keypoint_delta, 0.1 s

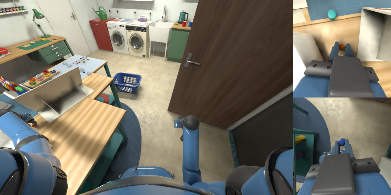R 225 663 324, 0 91 41, 100 0 0, 19. L -835 660 325, -30 92 25, 64 0 76, 24. Base. Head 0 49. Camera 1520, 0 75 66, 100 0 0

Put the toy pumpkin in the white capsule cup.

R500500500504500500495500500 L500500500497500497503500504 B500500500 E499500
